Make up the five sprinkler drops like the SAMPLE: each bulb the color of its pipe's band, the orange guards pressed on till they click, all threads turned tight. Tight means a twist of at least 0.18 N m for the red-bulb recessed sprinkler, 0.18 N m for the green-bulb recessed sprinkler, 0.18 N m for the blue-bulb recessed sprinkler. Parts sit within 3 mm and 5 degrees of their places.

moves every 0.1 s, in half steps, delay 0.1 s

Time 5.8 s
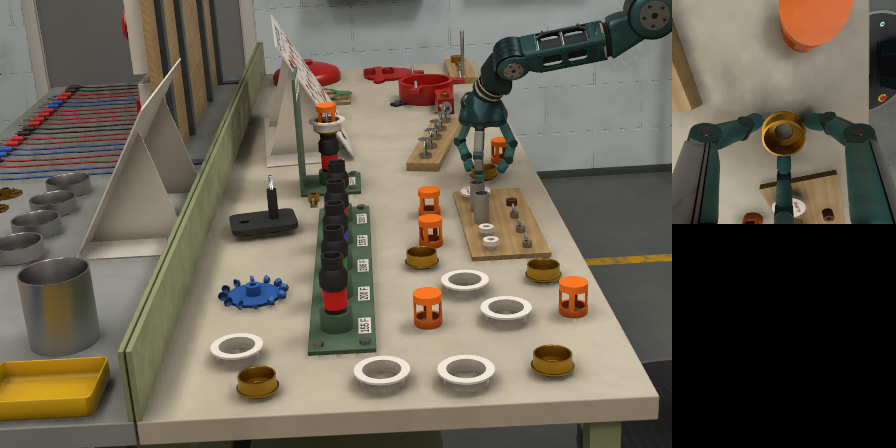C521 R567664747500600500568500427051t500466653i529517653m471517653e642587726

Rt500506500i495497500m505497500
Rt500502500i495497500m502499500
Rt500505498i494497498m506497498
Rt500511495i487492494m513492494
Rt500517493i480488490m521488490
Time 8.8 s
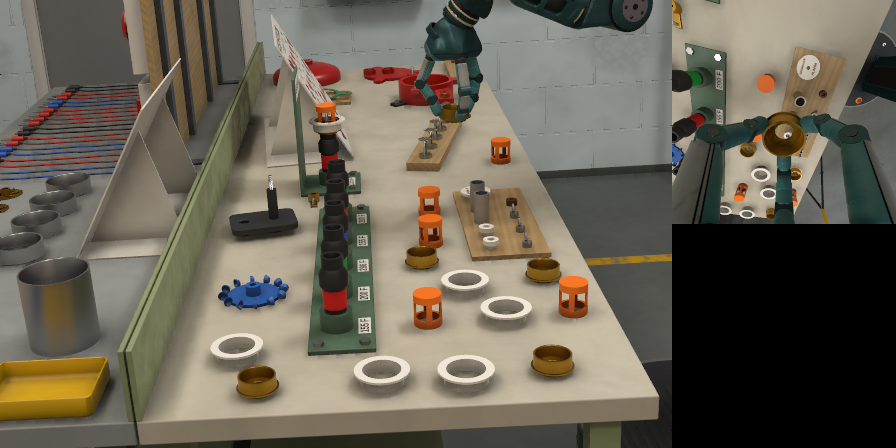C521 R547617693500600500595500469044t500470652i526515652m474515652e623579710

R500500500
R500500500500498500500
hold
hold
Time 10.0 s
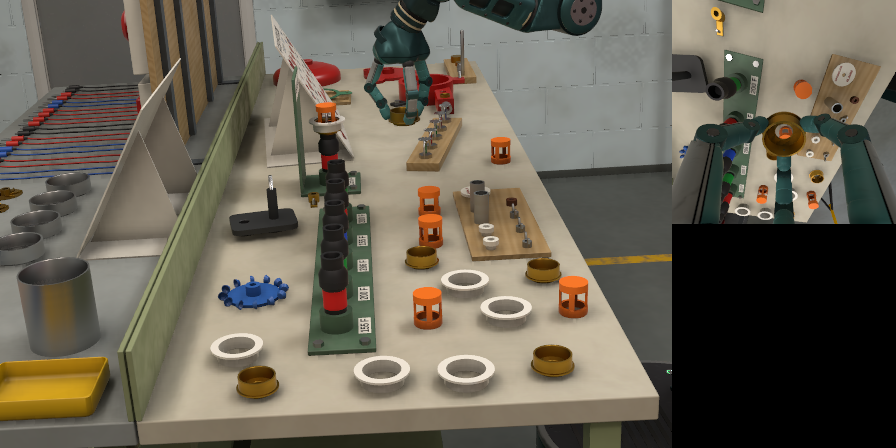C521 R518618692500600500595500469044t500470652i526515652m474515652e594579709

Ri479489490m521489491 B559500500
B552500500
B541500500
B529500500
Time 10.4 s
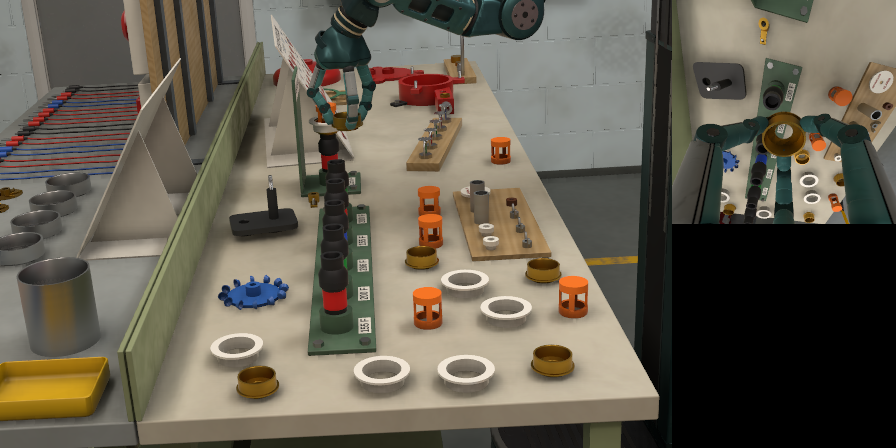C521 R497618691500600500595500469044t500470652i526515652m474515652e576579708

B514500501
hold
hold
Ri479489490m521489491
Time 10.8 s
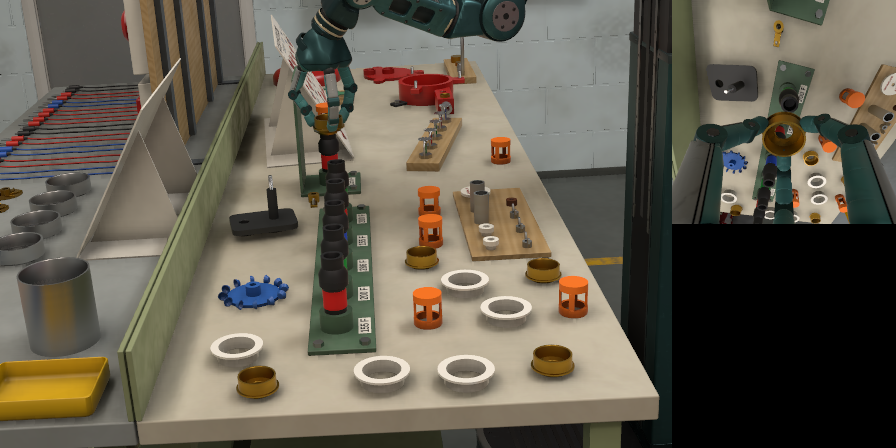C521 R493617691500600500595500470044t500470652i526515652m474515652e568579708

hold
Ri478489490m521489491
Ri478489490m521489491
Ri478489490m521489491
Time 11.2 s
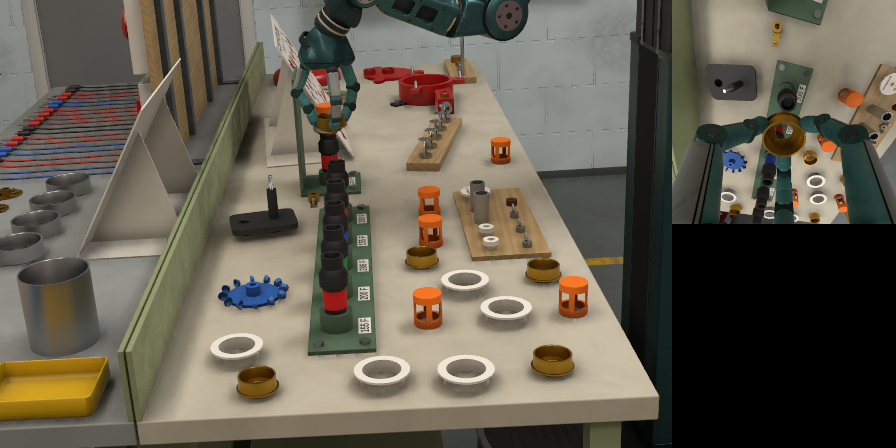C521 R492618691500600500595500470044t500470652i526515652m474515652e568579708

Ri478489490m521489491
Ri478489490m521489491
Ri478489490m521489491
R500506502i478489490m521489491
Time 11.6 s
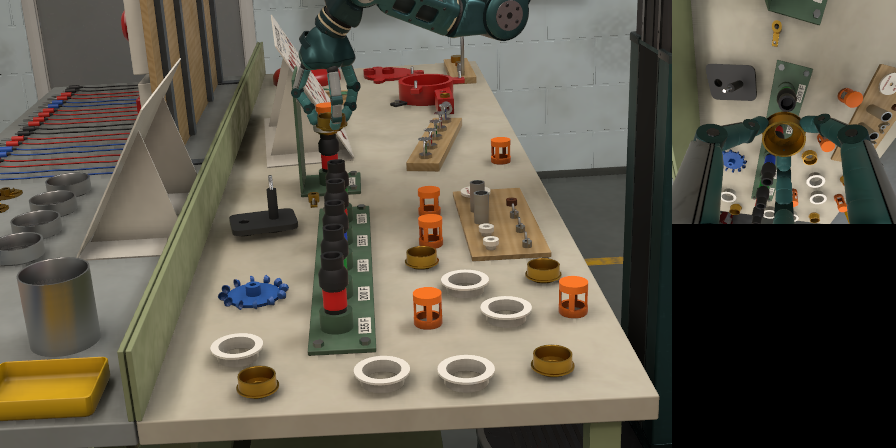C521 R493617691500600500595500470044t500470652i526515652m474515652e568579708

R502524511i478489490m521489491
R507544517i478489490m521489491
R509558516t500515495i478489490m521489491
R506560511i478489490m521489491
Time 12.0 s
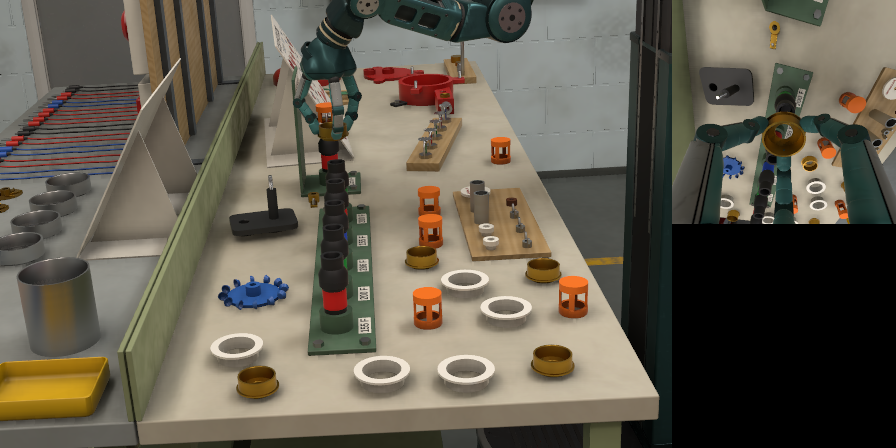C521 R493624693500600500595500470044t500470652i526515652m474515652e570580709

R503550507i478489490m521489491
R500538502i478489490m521489491
R500526500i478489490m521489491
R500518500i478489490m521489491
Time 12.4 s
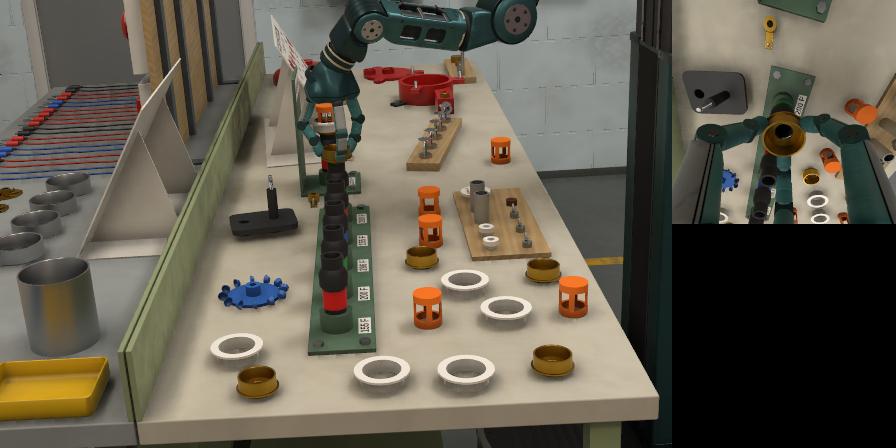C521 R494634694500600500595500470044t500470652i526515652m474515652e573582711

Ri478489490m521489491
Ri478489490m521489491
R502502500t500516494i479490490m521489490
Ri479490490m521489490
Rt500511497i486493495m514493495
Rt500502499i496498499m503498499
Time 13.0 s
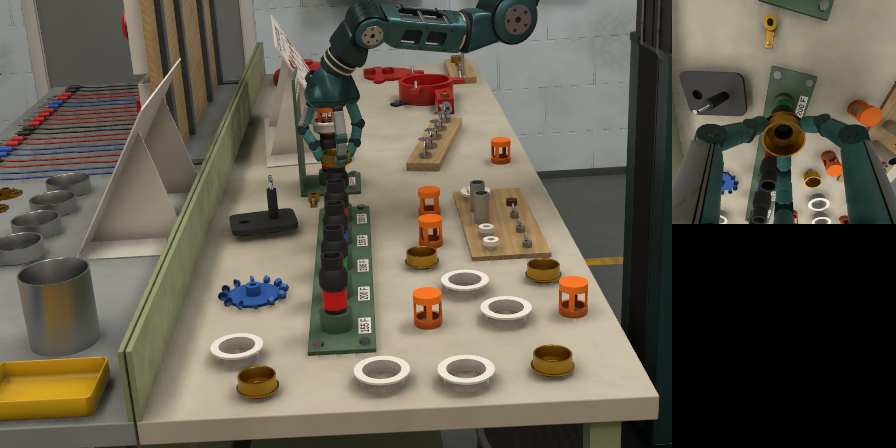C521 R494635694500600500595500470045t500469652i527515652m473516652e573582711

Rt500499500i501500500m499500500
Rt500499500i501501500m499501500
Rt500499500i502501500m499501500
Rt500498500i502501500m498501500
Rt500494500i505503500m495503500
Rt500494500m495503500
Rm497502500
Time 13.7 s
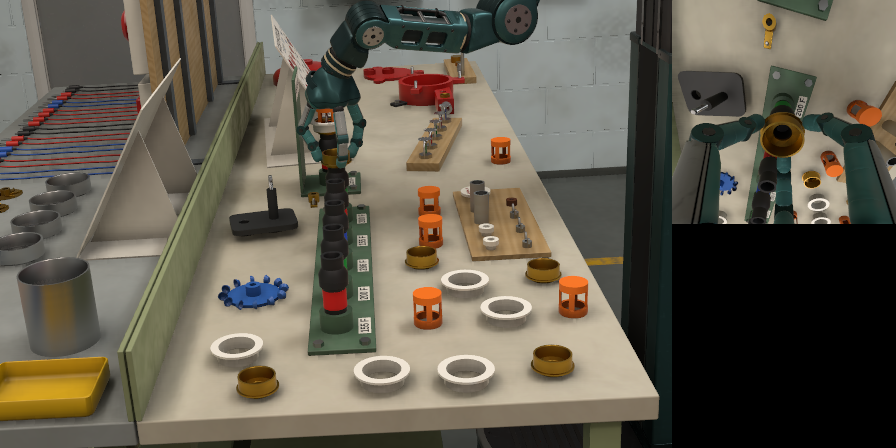C521 R494636694500600500595500470057t500463653i531518652m468518652e573582711

Rt500499500
R500496500
R500490500
R500482500
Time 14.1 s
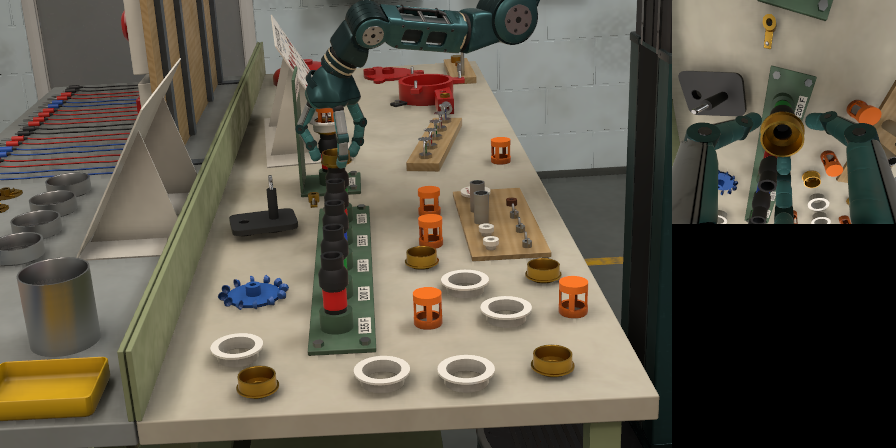C521 R494635694500600500595500470060t500461653i533519652m467519652e573582711

R500474500
R500468502
R504456511500502500500
R512450526500506500500
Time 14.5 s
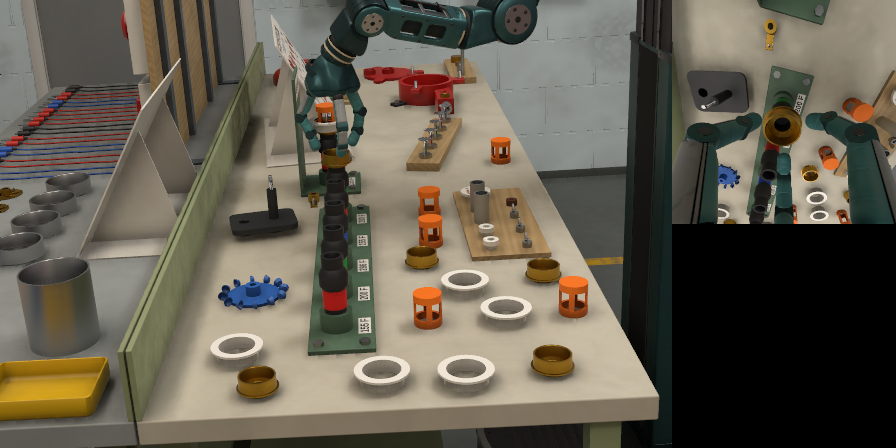C521 R494628695500600500595500469060t500461653i533519652m467519652e573582711

R525452555500514500500
R538460582500520498500
R546474595500524498500
R548490600500524498500
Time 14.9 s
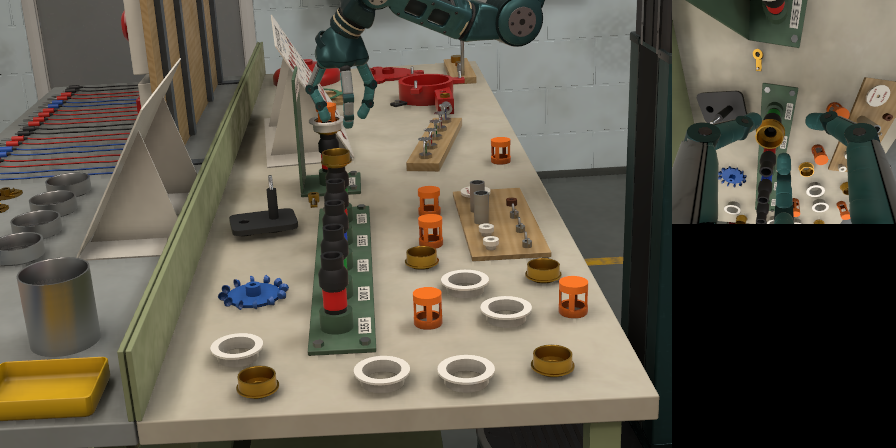C521 R501619710499600499590500457060t500461653i533519652m467519652e578584716

R548502600500524498500
R549508602500524498500
R549512600502524500500
R548514600502524500500
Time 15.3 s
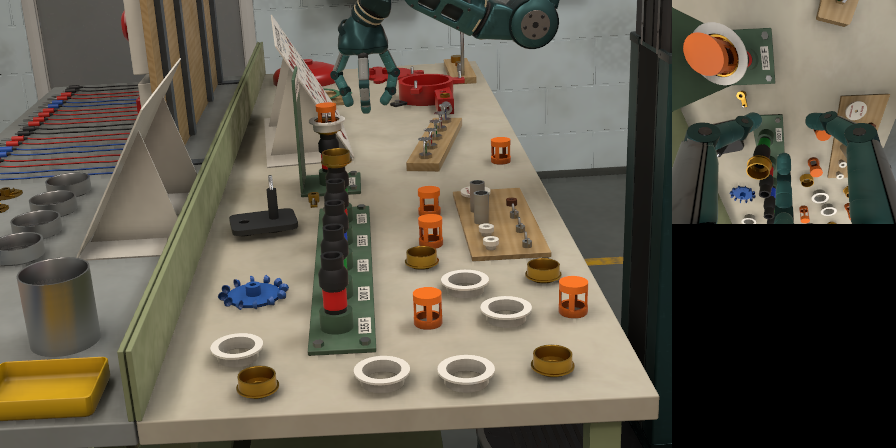C521 R512620731500600499581500442060t500461653i533519652m467519652e588587722

R548518600502524498500
R546520599502524498500
R546522597502524500500
R546524597502524500500
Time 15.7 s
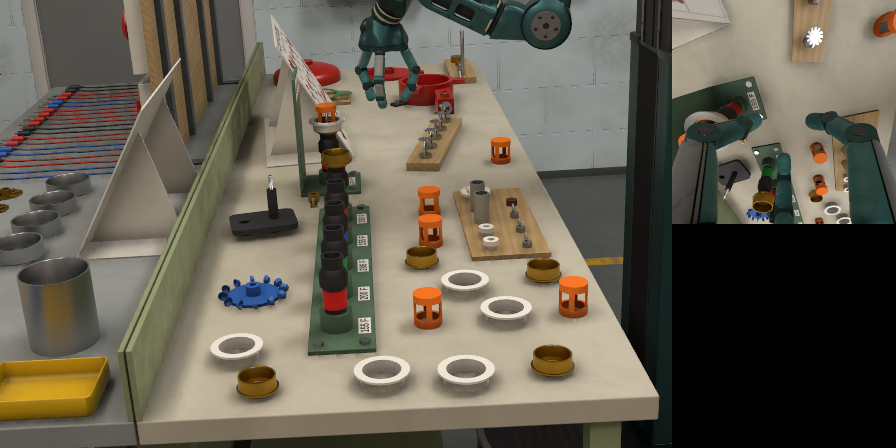C521 R522624752500600499570500428060t500461653i533519652m467519652e595588724

R546526597502524500500
R546526597502524498500
R546528597500524498500
R546530597502524500500
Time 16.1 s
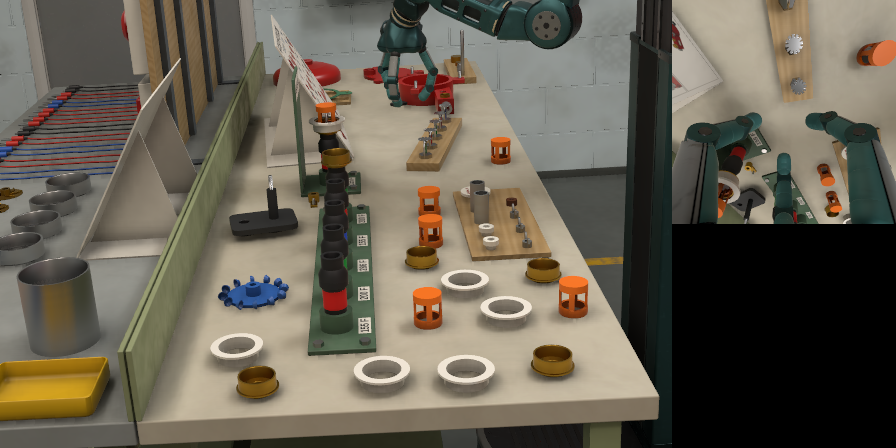C521 R532630773500600499556499417060t500461653i533519652m467519652e597588726

R546532597502524500500
R544534597502524498500
R544534595502524498500
R541534590502522500500
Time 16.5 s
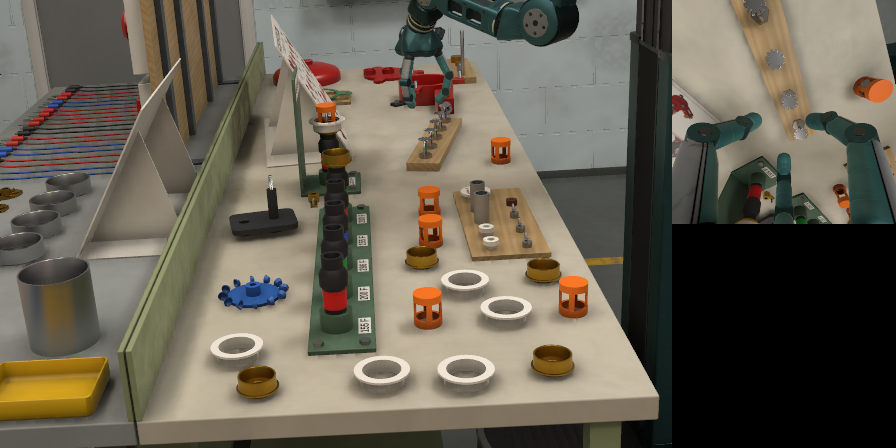C521 R542637793500600499540499408060t500461653i533519652m467519652e595587731

R535532579502518500500
R528528562502514498500
R518520538502508498500
R509512520502506500500
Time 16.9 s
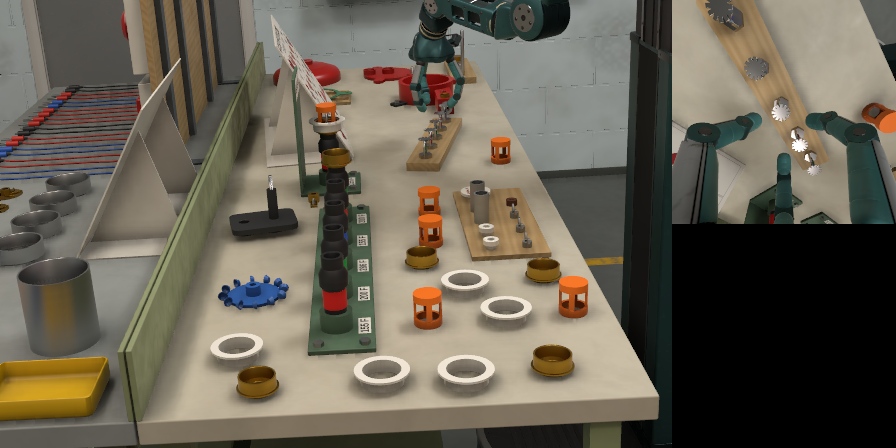C521 R548643807500600499530499405060t500461653i533519652m467519652e592586737

R505508509
R501506504
hold
R500500500
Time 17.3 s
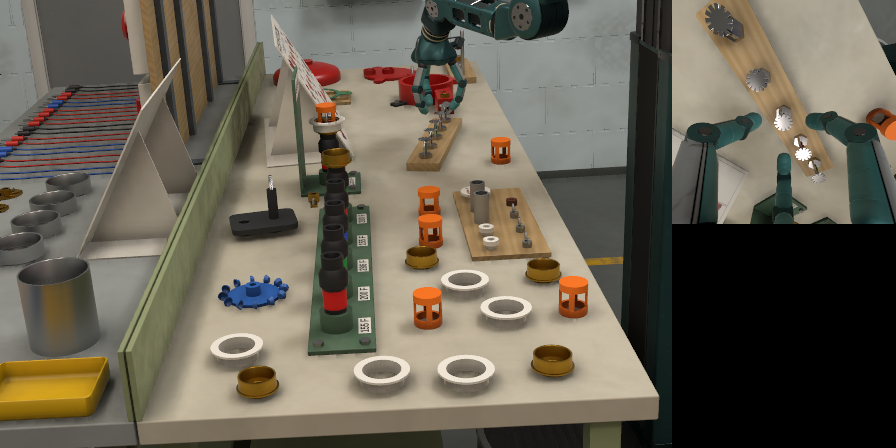C521 R548644808500600500529500404060t500461653i533519652m467519652e592586738

hold
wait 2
R498518498t500504500i497498500m503498500
R496536497t500510500i492495500m508495500
R498542498t500512500i490494500m510494500
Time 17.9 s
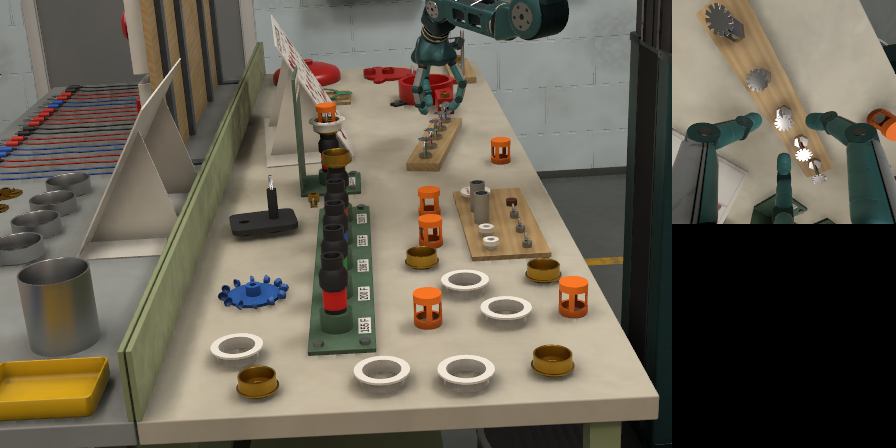C521 R548646808500600500529500404059t500462653i532519652m467519652e592586738

R500536500t500505499i494497499m506497499
R500522500t500502500i499500500m501499500
Rt500502500i499499500m501499500
Rt500508498i491495497m509495497
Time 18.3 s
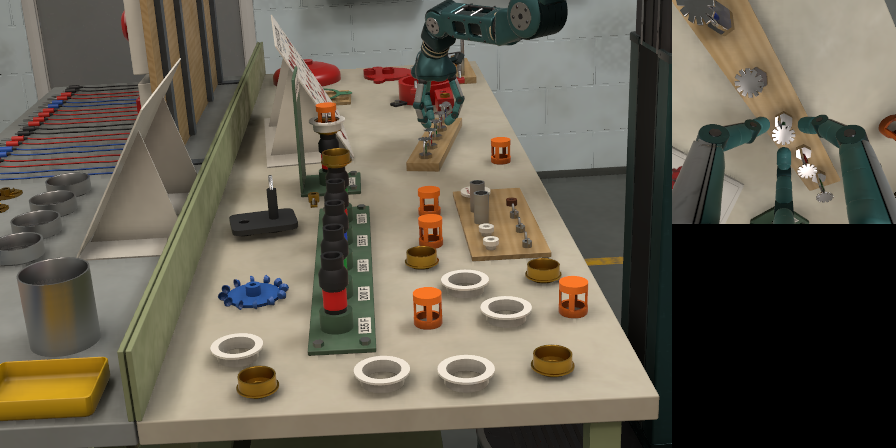C521 R548653808500600499529500404040t500472652i525514652m475514652e592586738

Rt500502500i499499500m501499500
Rt500502500i498499500m502499500
Ri502501502m499501502
Rt500504500i498499501m502499501
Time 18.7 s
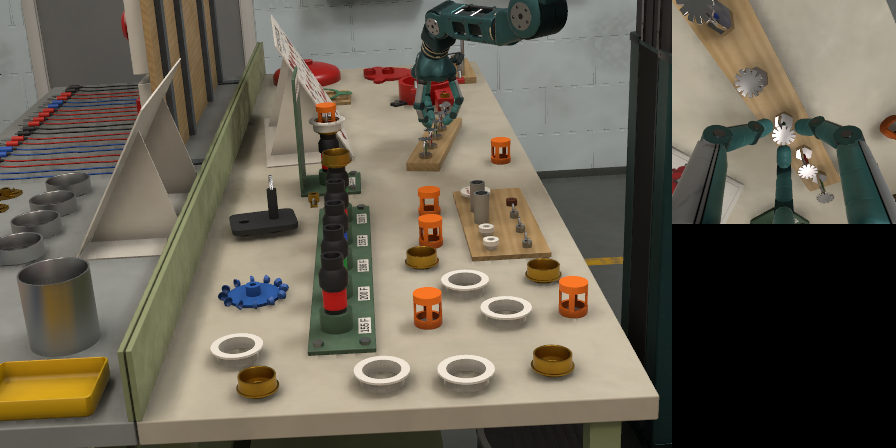C521 R548653808500600500529500404032t500476652i521512652m478512652e592586738

Rt500504500i497498500m503498500
Rt500504500i496498500m504497500
Rt500504500i496498500m504498500
Rt500501500i499500500m501499500
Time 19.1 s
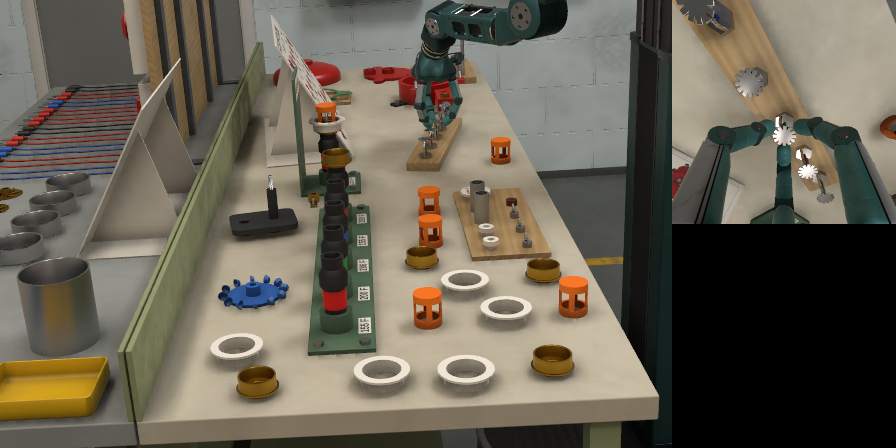C521 R548653808500600500529500404026t500479652i519511653m481511653e592586738

Rt500503498i495497497m505497497
Rt500505497i493496496m507496496
R500498500t500506498i492495497
R500492502i493496497
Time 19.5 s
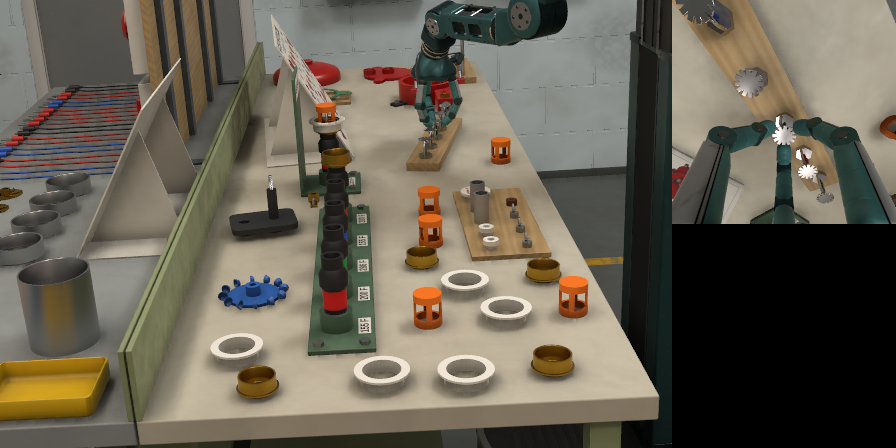C521 R548653808500600500529500404024t500480652i518510652m482510652e592586738

R500486500
R500478500
R500470500
R500460498
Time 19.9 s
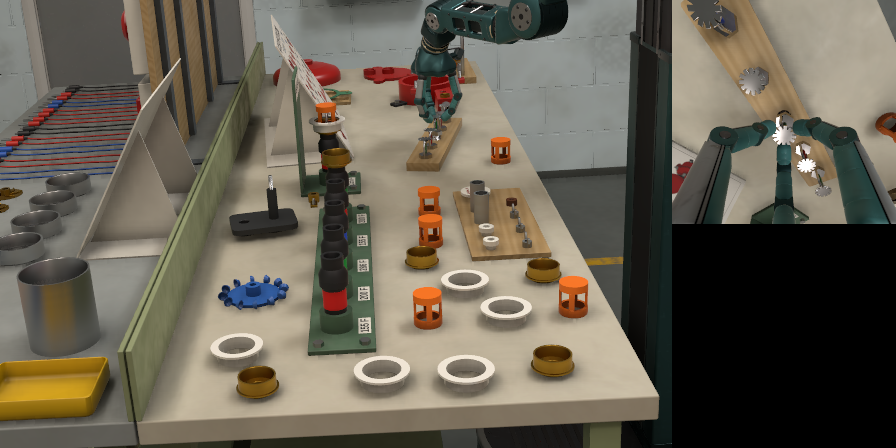C521 R548649808500600500529500404024t500480652i518510652m482510652e592586738

R497452491500498500500
R491444482500494500500
R481436460500486500500
R471432436500478498500
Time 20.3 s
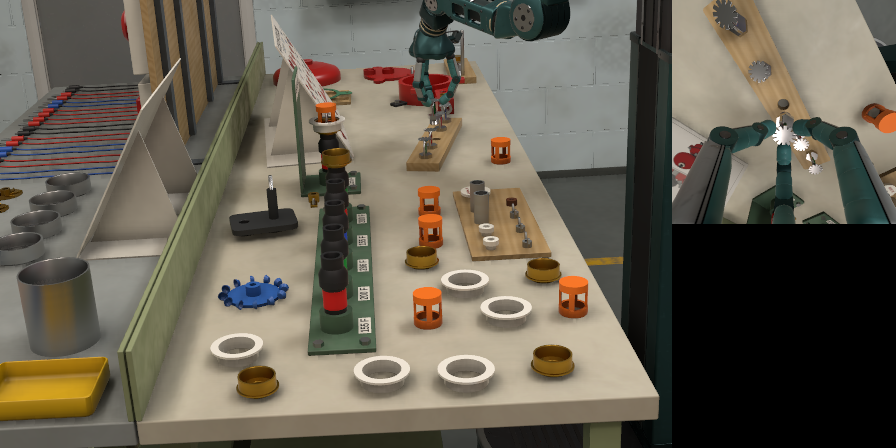C521 R547639805500600500532500405024t500480652i518510652m482510652e593586737

R462440418498472498500
R457450409498470500500
R454458405498468500500
R454466403498466500500
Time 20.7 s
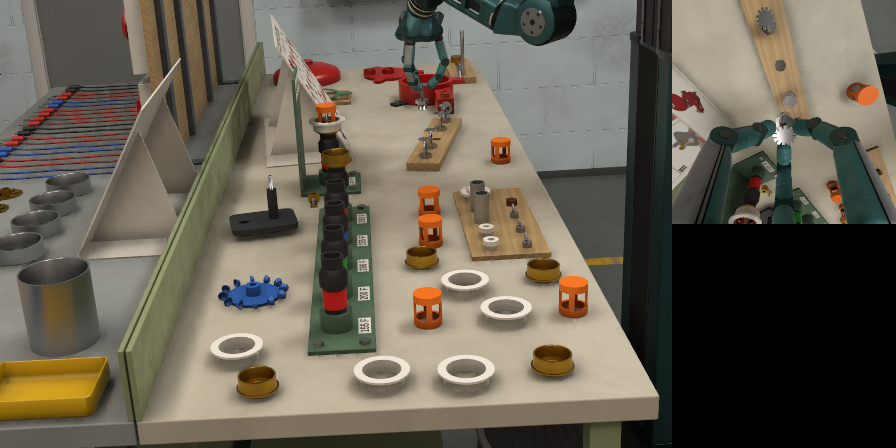C521 R539627788500600501550501414024t500480652i518510652m482510652e594587731

R454470403498466500500
R454474401498466500500
R451476400498466502500
R451480400498466502500
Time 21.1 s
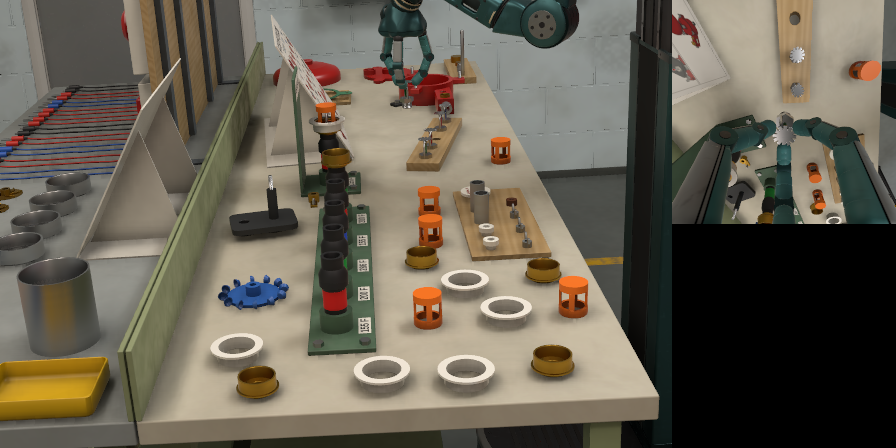C521 R528620764500600501572500431024t500480652i518510652m482510652e595588726

R451482400498466500500
R451484398498464500500
R451486398498464500500
R451486398498466500500
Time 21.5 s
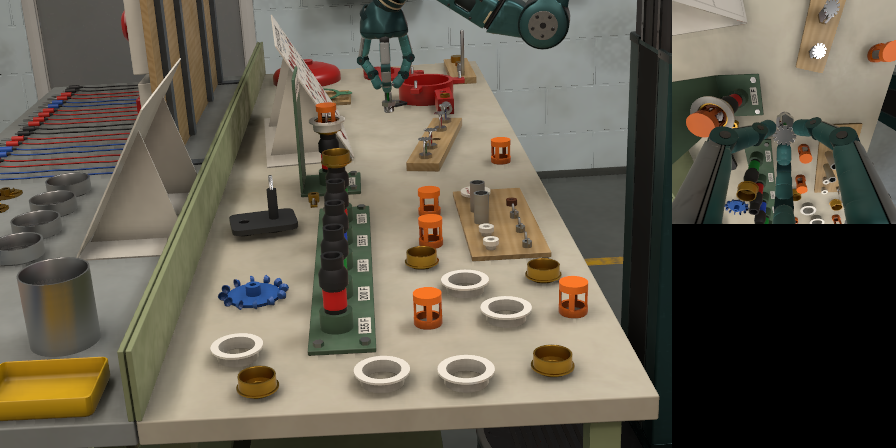C521 R518616743501600501587500452024t500480652i518510652m482510652e591587724

R451488398498466502500
R451492398498466502500
R451492398498466500500
R453492398498466500500
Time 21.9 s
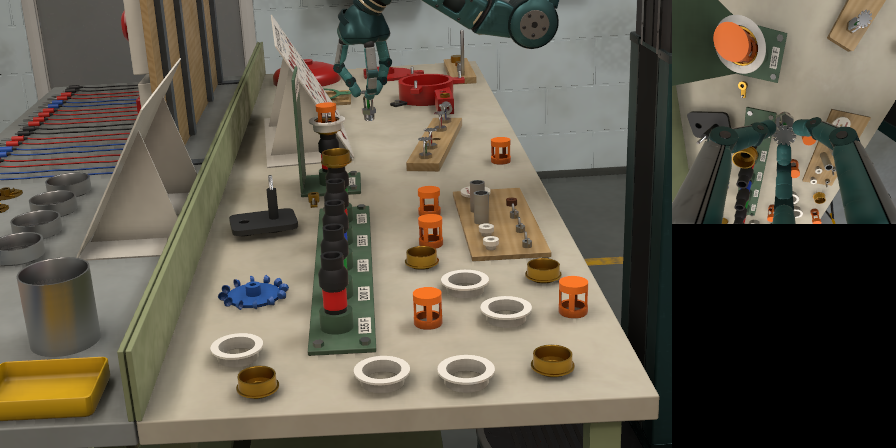C521 R507614722500600501597500475024t500480652i518510652m482510652e583586721

R452496400498466500500
R452498402498466502500
R458500414498470502500
R468502429500476502500t500506497i494495497m505496498
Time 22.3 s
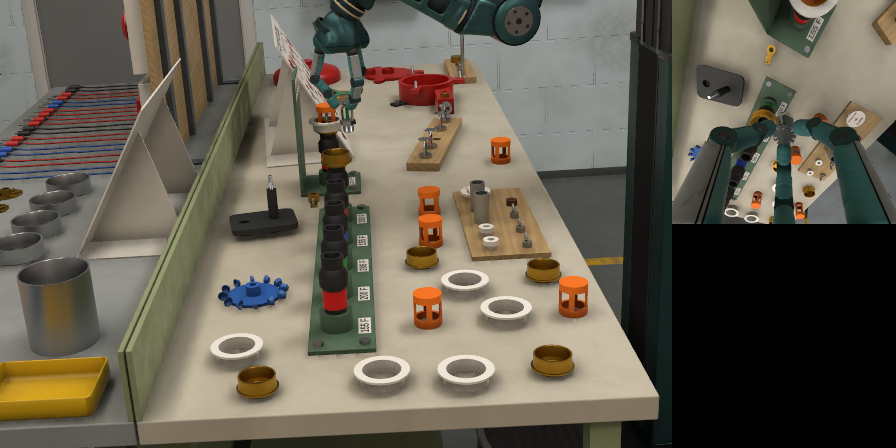C521 R497614701501600500600499499024t500480652i518510652m482510652e574582715

R480504452500484502500
R488506474498490500500
R494504489
R497504495500498500500
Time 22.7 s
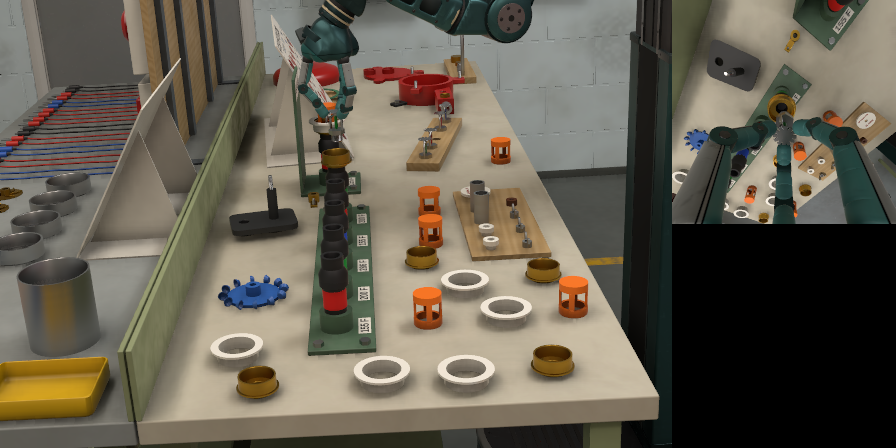C521 R494615694501600500600499507024t500481652i518510652m482510652e571581712

hold
R500500500500500502500
hold
hold
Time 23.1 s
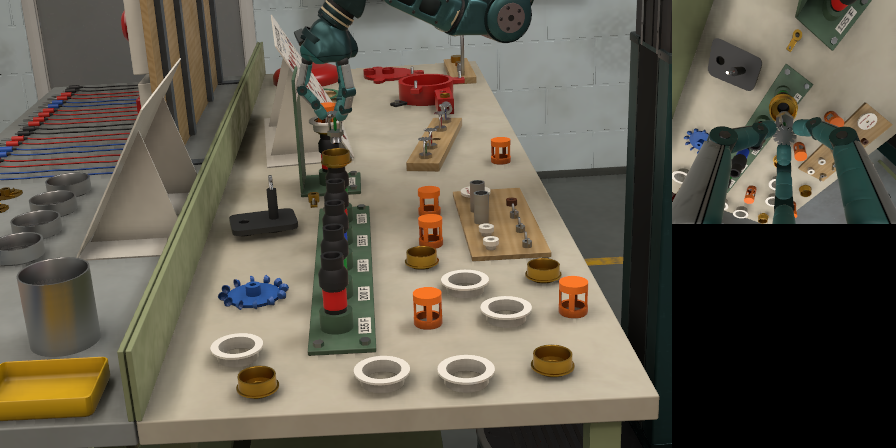C521 R494615694500600500600500507024t500481652i518510652m482510652e571581712

hold
R498520500
R496540499
R498542500
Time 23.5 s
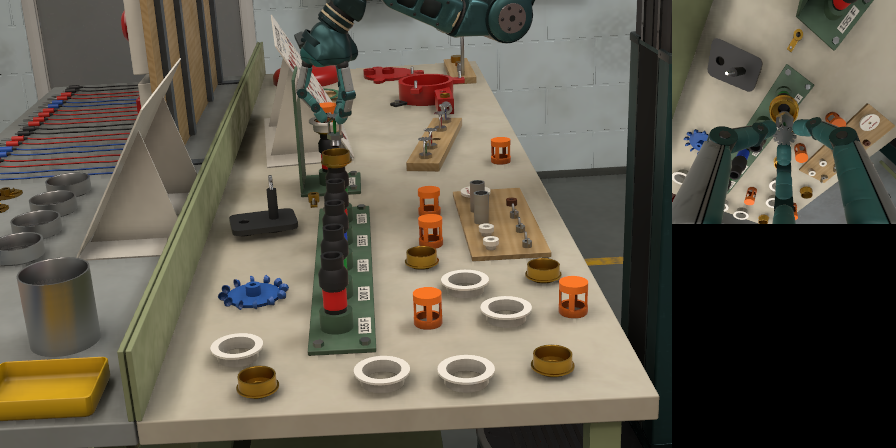C521 R494619694500600500600500507024t500481652i518510652m482510652e572582713

R498532500
R500524500
R500520500
hold
